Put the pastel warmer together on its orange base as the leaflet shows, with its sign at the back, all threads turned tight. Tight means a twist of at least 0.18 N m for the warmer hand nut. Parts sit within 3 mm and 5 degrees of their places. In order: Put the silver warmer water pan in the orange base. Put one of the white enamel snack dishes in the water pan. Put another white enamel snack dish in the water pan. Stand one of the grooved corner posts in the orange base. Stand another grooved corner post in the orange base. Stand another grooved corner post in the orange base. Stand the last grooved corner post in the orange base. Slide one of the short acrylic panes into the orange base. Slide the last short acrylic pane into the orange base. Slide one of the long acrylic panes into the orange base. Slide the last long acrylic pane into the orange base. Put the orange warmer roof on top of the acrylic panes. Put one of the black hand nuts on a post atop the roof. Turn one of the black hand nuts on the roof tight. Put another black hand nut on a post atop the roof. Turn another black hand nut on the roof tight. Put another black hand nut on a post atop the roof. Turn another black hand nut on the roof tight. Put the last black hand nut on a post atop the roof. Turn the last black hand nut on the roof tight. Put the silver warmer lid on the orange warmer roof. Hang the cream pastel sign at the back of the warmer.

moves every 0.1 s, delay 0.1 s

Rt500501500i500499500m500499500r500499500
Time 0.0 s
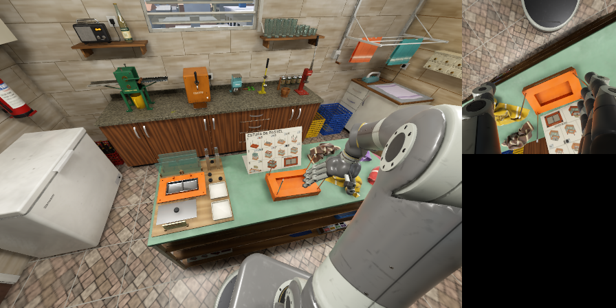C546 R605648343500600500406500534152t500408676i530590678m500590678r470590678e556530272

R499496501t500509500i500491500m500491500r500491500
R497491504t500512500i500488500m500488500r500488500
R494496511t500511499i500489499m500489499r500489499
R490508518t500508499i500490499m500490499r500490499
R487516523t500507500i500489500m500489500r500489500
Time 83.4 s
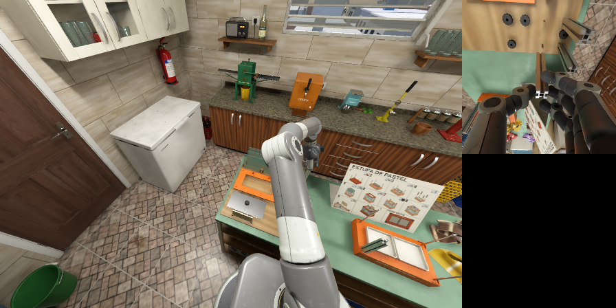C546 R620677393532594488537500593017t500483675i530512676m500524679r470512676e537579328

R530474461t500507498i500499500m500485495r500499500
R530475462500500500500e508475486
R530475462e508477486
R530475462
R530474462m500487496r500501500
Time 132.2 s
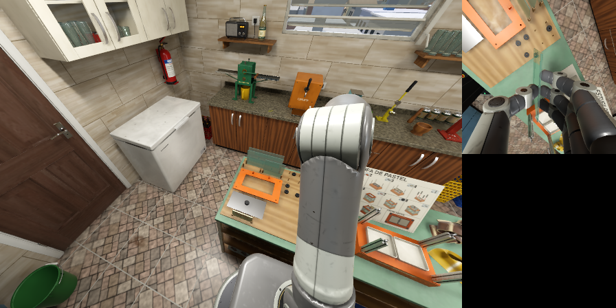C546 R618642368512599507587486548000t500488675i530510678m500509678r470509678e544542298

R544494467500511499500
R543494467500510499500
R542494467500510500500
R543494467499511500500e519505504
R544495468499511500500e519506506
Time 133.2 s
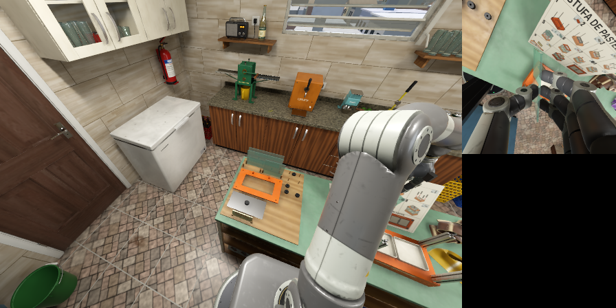C546 R666636332514599501598486511000t500488675i530510678m500509678r470509678e568547299

R544498467500511500500
R543499467500510499500
R543500467500510499500
R543500467501510500500e536519498
R544500467501510500500
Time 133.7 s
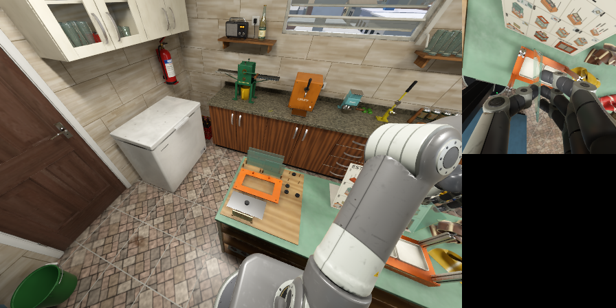C546 R691636314513599499599487491000t500488675i530510678m500509678r470509678e587555299

R544499467500511499500
R543499467500511499500
R543499467500510499500
R543500467500510499500
R541500469501510499500
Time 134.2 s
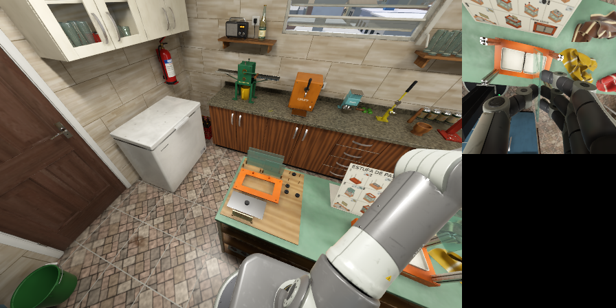C546 R715635296512599496595487471000t500489675i530510678m500509678r470510678e610569290

R535500473501508499500
R520500484500505499500
hold
R499498502
hold
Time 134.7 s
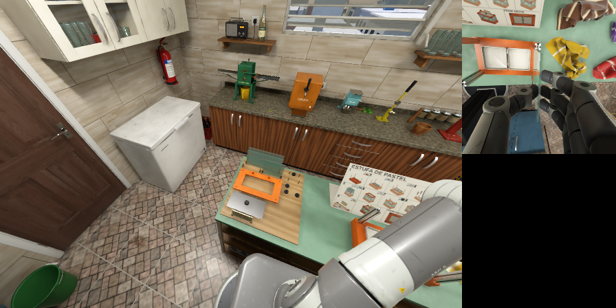C546 R727636287512599495591487461000t500489675i530510678m500509678r470510678e620577283

R502500499
R508504494501501500500
R512508491501503500500
R509513492
R504517497
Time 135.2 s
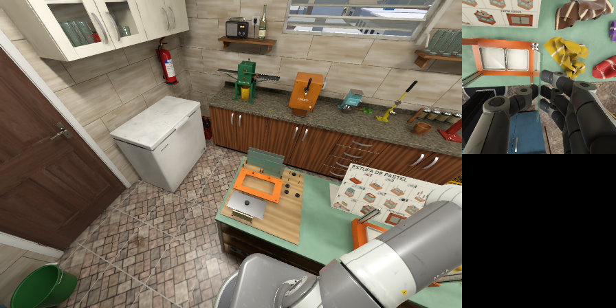C546 R730638285512599495590487459000t500489675i530510678m500509678r470510678e624581280

R500510501
hold
hold
R500500499
hold
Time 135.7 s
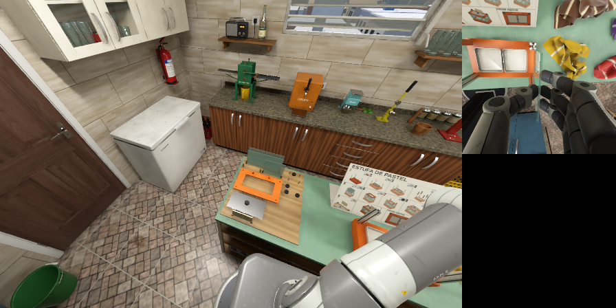C546 R731642284512599495590487459000t500489675i530510678m500509678r470510678e624581281

R499502501
R498504500499500501500
R498505500
R499505500
R499505500
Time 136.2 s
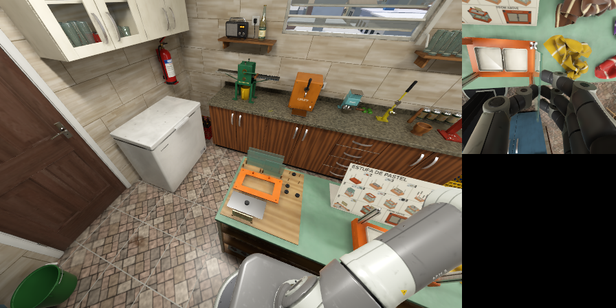C546 R730644284511599495590487459000t500489675i530510678m500509678r470510678e624582281

R499505500
R499505500
R499505501
R500505501
R500504500
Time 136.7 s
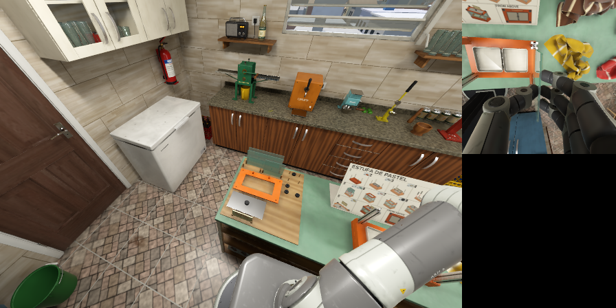C546 R730647285511599495590488459000t500489675i530509677m500509678r470510678e624582282

hold
hold
hold
hold
R500512500t500525487i500486494m500485494r500485493
R500525500
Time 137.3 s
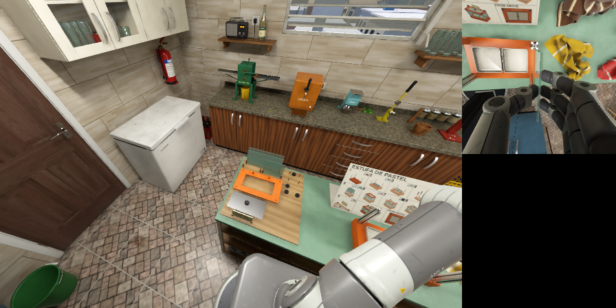C546 R730648284511599495590487459000t500489675i530509677m500509678r470510678e624582283

R500535500e500511510
R500538500
R499540499
R500539500
R500538500
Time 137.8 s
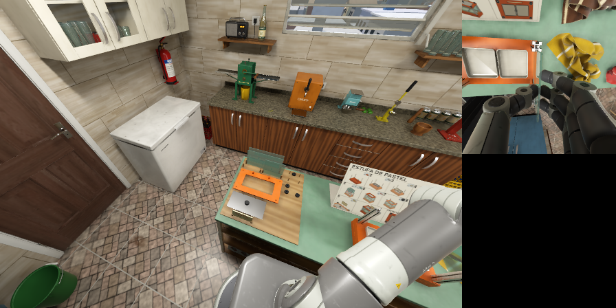C546 R730669284511599495590488459000t500488675i530509678m500509678r470509678e625589287

R499534500
R499526500
R499517500
R500508499
R500502500
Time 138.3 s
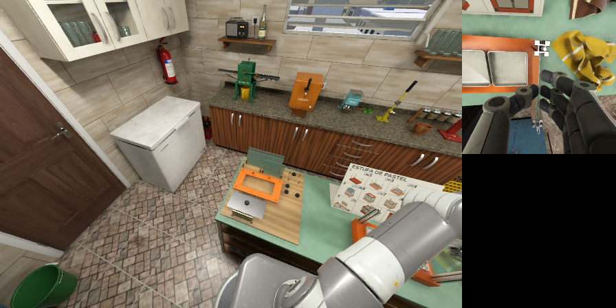C546 R730683284511599495590488459000t500488675i530509678m500509678r470509678e626594288

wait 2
R500501500t500519491i500490496m500488495r500489495
Rt500507498i500496499m500496499r500496499
Rt500499500i500501500m500501500r500501500
Rt500498500i500502500m500502500r500502500
Rt500497499i500503499m500503499r500503499
Rt500496500i500504500m500504500r500504500
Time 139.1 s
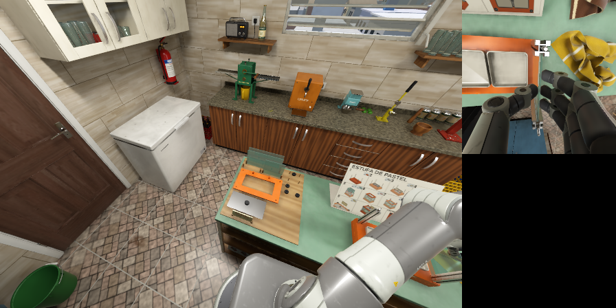C546 R730683284511599495590487459003t500486676i530512678m500512678r470512678e626594288

Rt500494500i500506500m500507500r500506500
Rm500505500
Rt500497500i500503500r500503500
hold
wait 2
R499487500
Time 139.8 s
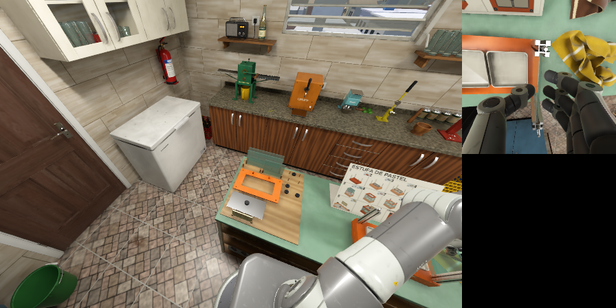C546 R730684284511599495590487459014t500481676i530517678m500517678r470517678e626594288

R497474502
R490471509500497500500
R481475516500494500500
R471484525500492500500e473475523
R463491531499490501500
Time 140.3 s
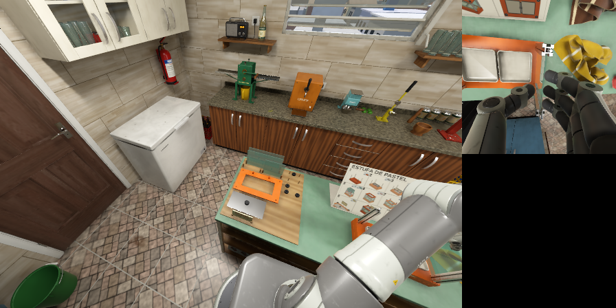C546 R724672289512599496593487465014t500481676i530517678m500518678r470517678e617582294

R459495534499488501500
R459495534500488500500
R459495534500488500500
R459495535500488501500
R459495535499488501500
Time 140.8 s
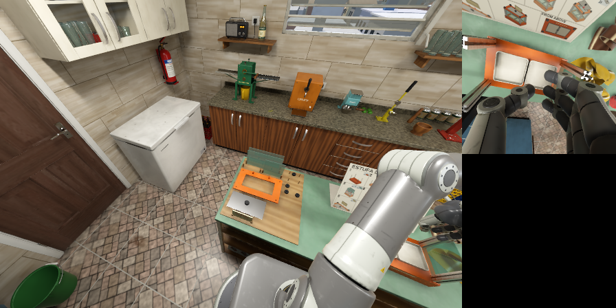C546 R702669308513599499598486486014t500481676i530517678m500518678r470517678e597568303

R459495534499488501500
R459496534500488501500
R459497534500488500500e469486507
R459499535500488500500e469489507
R459501535500488501500e472490505
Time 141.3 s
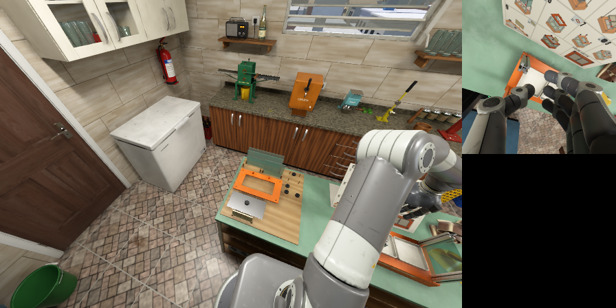C546 R679667327514599501599486509014t500481676i530517678m500518678r470517678e579559307

R459504534500488501500
R459505534500488501500
R459506534499488501500
R460506534500488500500
R459507535500488500500
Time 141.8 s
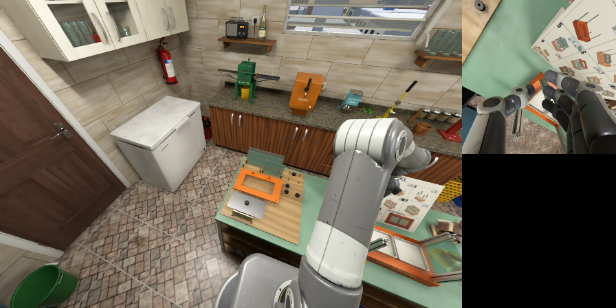C546 R656669346512599504594487532014t500481676i530517678m500518678r470517678e566555308

R459507534500488500500
R459507534500488501500
R459507534500488501500
R460506534500488500500e480503507
R460506534500488500500e480504508
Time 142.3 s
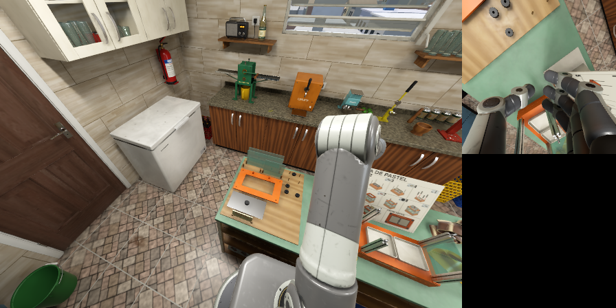C546 R634673364511599506584487553014t500481676i530517678m500518678r470517678e555555311

R459507535500488500500e483505507
R459507534501488500500e484506506
R460506534501488500500
R460506534500488500500
R459507534500488501500
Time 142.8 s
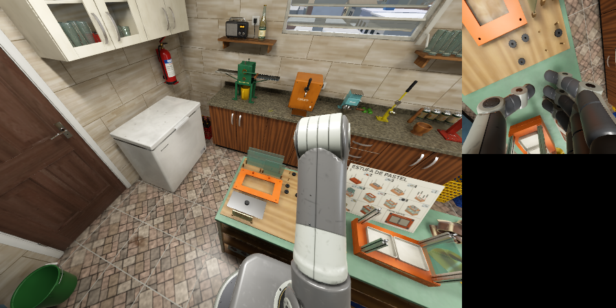C546 R611676384510599509570487571014t500481676i530517678m500518678r470517678e546558315

R460507534500488501500
R460506534501488500500
R459507534501488500500
R459506534501488500500
R461507533500489500500
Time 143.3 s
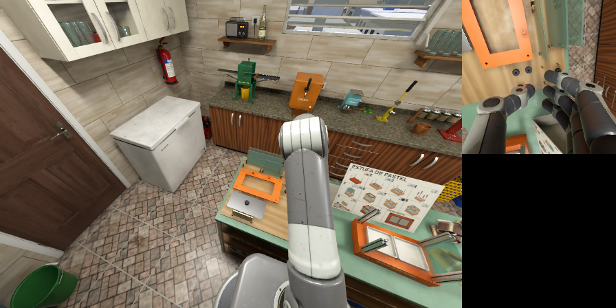C546 R589680402507599511552487585014t500481676i530517678m500518678r470517678e540565320

R464507531500490500500
R468507526501491500500e489516510
R479510518501493501500
R489513509501496501500
R497509503
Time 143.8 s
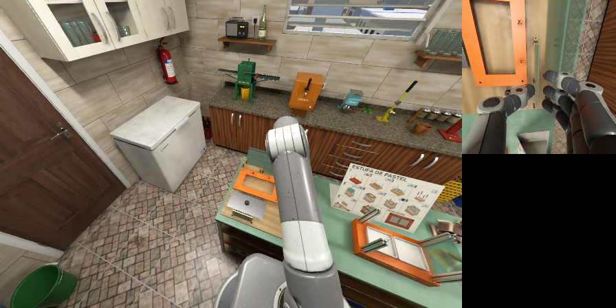C546 R572685416505599512537487592014t500481676i530517678m500518678r470517678e536574326

R499503501
hold
hold
R501508499501500499500
R501516499
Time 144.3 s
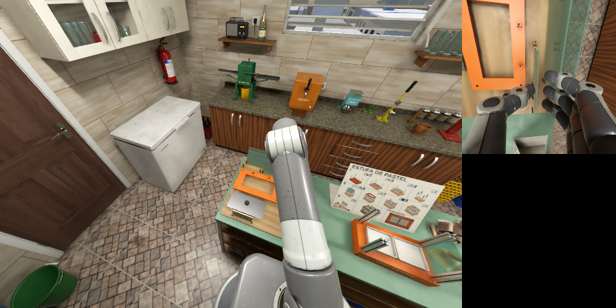C546 R572687416505599513537487592014t500481676i530517678m500518678r470517678e536574326

R499518499501500499500
R500515500
R500509499
hold
hold
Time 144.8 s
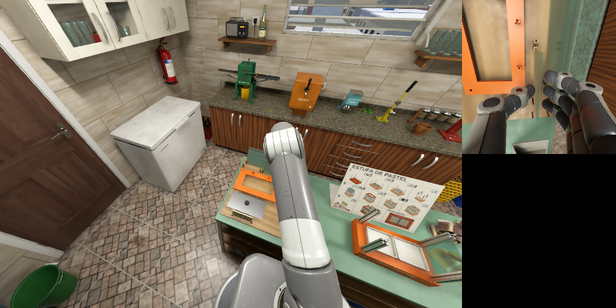C546 R571695416506599514537485592014t500481676i530517678m500518678r470517678e535577327

Rt500504500i500496500m500496500r500496500
Rt500505500m500495500r500495500
Rt500505500i500496500m500495500
Rt500505500i500496500m500495500r500495500
Rt500505500i500496500m500495500r500495500
